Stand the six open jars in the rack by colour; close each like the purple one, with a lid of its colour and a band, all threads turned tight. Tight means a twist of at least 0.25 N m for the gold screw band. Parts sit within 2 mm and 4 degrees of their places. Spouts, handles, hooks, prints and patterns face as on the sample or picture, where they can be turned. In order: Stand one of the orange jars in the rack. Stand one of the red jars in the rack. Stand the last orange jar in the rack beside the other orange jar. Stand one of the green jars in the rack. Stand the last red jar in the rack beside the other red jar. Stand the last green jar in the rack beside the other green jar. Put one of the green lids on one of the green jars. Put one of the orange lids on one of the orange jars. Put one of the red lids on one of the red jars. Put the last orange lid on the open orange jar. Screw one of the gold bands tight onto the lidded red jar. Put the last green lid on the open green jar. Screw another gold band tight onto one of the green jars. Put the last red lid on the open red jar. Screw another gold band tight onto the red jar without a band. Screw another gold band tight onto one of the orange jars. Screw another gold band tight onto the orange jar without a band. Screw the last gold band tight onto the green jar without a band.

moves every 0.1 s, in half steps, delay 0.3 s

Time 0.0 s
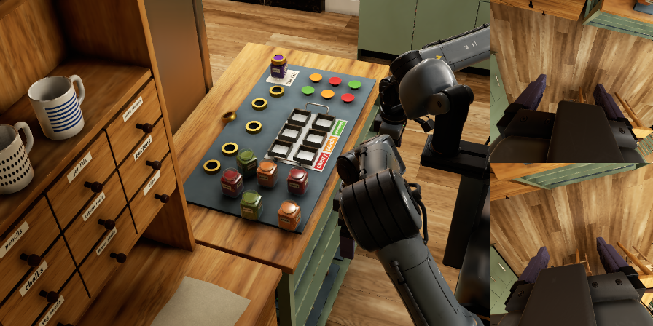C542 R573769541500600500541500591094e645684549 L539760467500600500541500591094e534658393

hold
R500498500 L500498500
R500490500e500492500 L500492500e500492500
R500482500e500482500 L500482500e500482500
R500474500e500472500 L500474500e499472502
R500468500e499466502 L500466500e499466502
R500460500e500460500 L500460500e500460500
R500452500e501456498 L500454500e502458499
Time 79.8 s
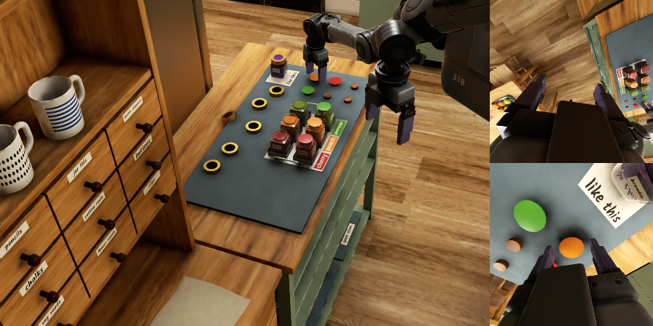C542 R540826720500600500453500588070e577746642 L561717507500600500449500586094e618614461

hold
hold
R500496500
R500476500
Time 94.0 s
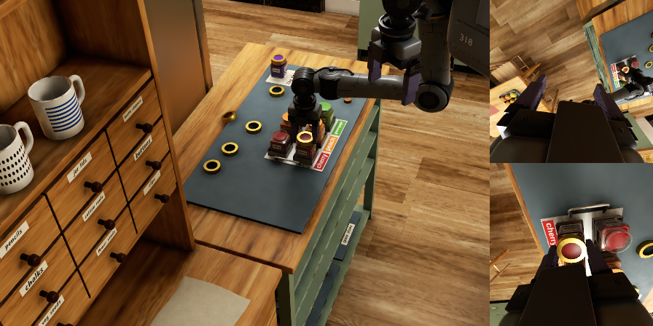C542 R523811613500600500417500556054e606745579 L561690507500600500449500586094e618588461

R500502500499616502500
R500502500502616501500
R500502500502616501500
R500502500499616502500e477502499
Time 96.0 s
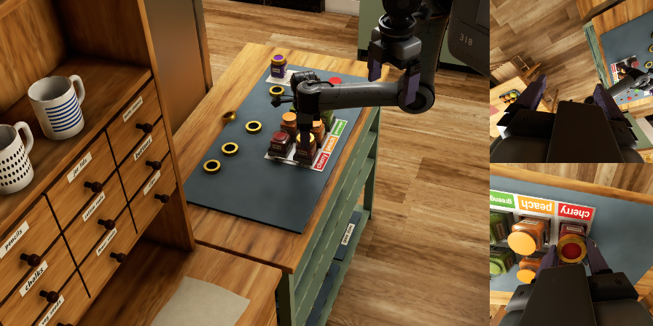C542 R523811613500600500470500405054e595746580 L561690507500600500449500586094e618588461

R500502500499588502500e482498484
R500502500500568500500
R499502502500550500500
R500502500499534502500
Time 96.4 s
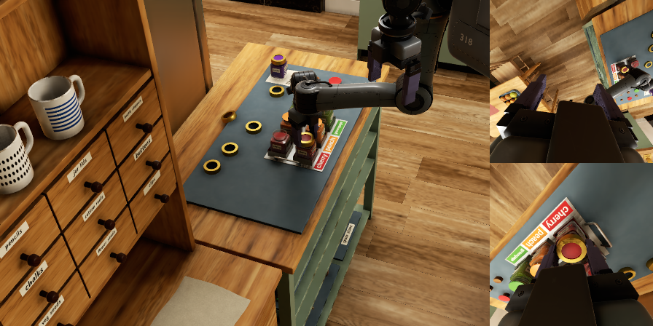C542 R523812613500600500410500456054e592746578 L561690507500600500449500586094e618588461

hold
R501502498500504500500
hold
hold
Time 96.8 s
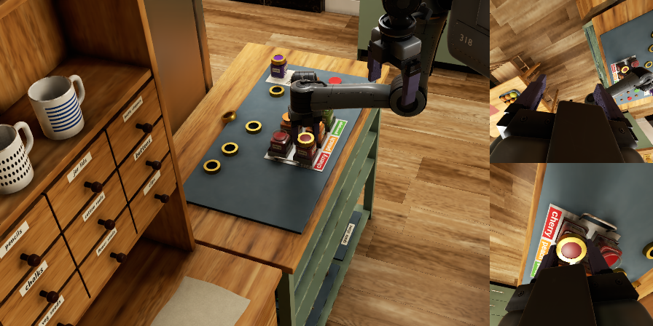C542 R523812613500600500401500485055e589746575 L561690507500600500449500586094e618588461

R501502498500502500516
hold
hold
hold
R498494501500496500500
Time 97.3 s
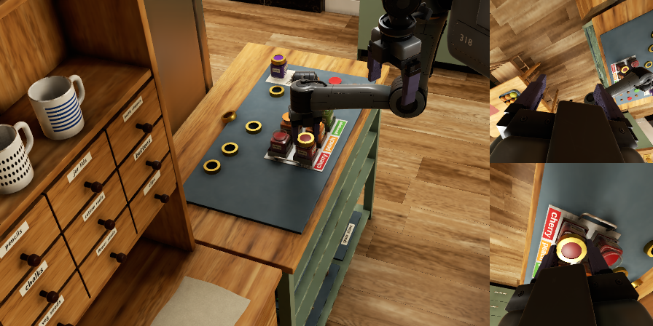C542 R523812613500600500401500486059e589746575 L561690507500600500449500586094e618588461

R496470505500480500500
R499450510500460500500e560502620
R509454540500434500500e555494583
R511466568498414499500e528496533
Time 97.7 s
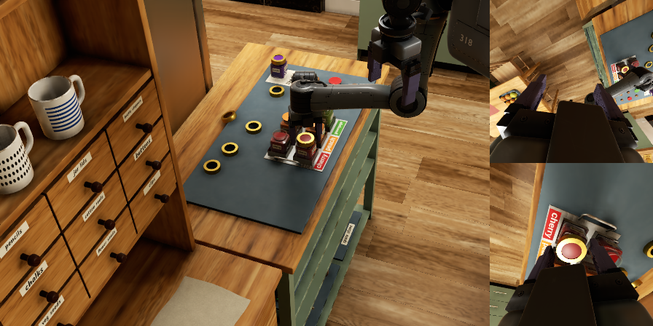C542 R522809613499600500402499480071e591746583 L561690507500600500449500586094e618588461

R506482598498408499500e499500498
R509502615500412500500
R514512615500414500500
R513514617502414501500
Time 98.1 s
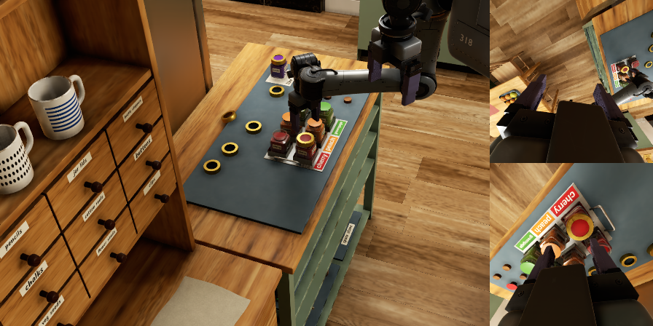C542 R524802628500600500430500429071e598746594 L561690507500600500449500586094e618588461

R512512620502414501500
R511512618500414500500
R510512620502414501500
R510512620502414501500
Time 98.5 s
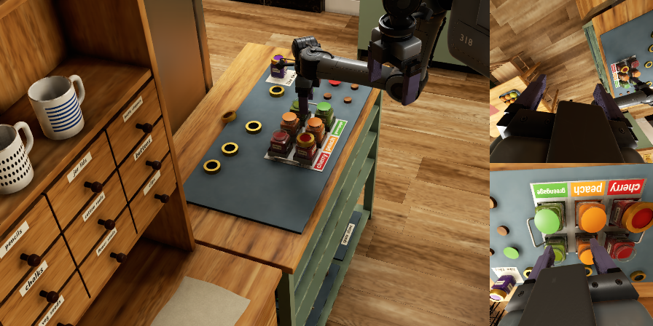C542 R527804654500600500489500401071e588745593 L561690507500600500449500586094e618588461

R511512618502414501500
R511514618502414501500
R511524612502412501500
R509534597500412500500
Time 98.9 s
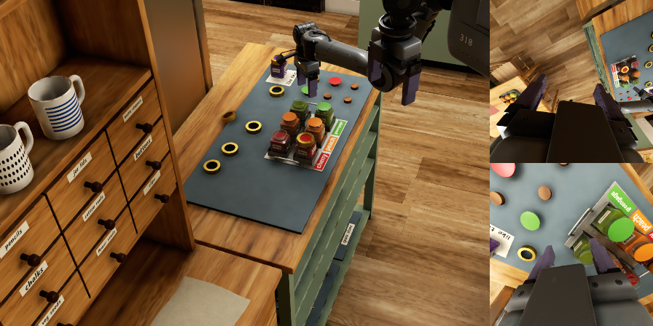C542 R529807680500600500552500415071e578741606 L561690507500600500449500586094e618588461

R504542557500430500500
R501544523501452502500
R501530504501476502500
R501510502
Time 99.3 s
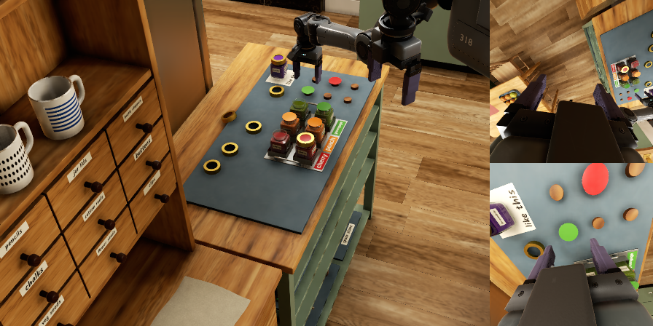C542 R531814700500600500592500462071e574732625 L561690507500600500449500586094e618588461

hold
R501500498501500498500
hold
hold
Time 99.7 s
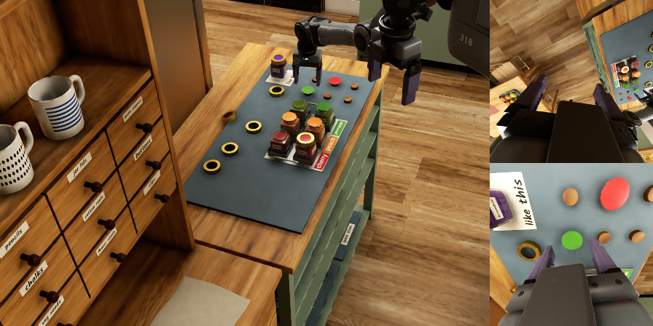C542 R531818701499600500596501472071e573730627 L561690507500600500449500586094e618588461

R502518501
R502534501
R502536501
R499528502
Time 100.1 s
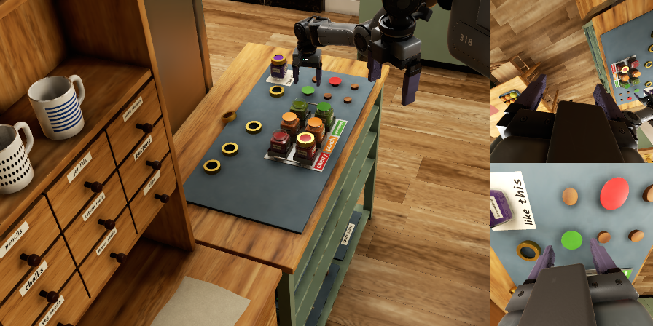C542 R531820700500600500596500472071e573730628 L561690507500600500449500586094e618588461

R500514500
R500504500
hold
hold
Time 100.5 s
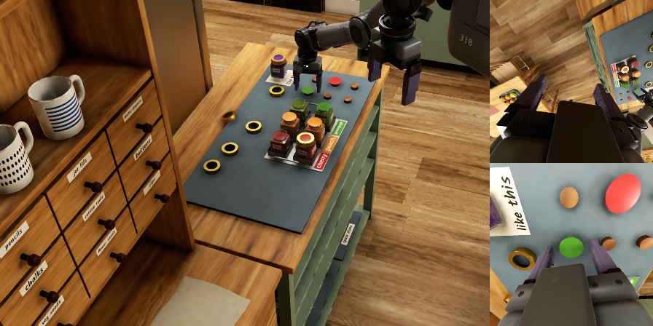C542 R532826701500600500596500472071e571726632 L561690507500600500449500586094e618588461

hold
hold
R500500500500500500464
hold
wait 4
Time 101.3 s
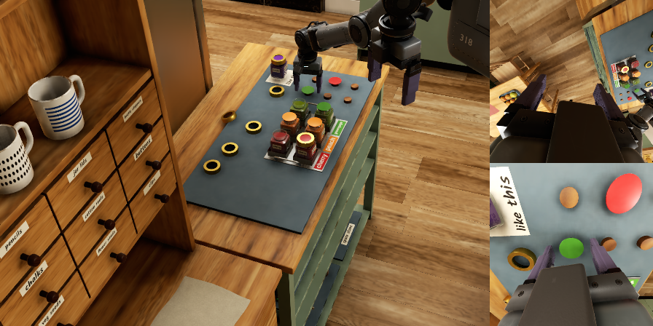C542 R532826701500600500596500472071e571726632 L561690507500600500449500586094e618588461

hold
hold
R499486498500498500500
R499460496500492500500
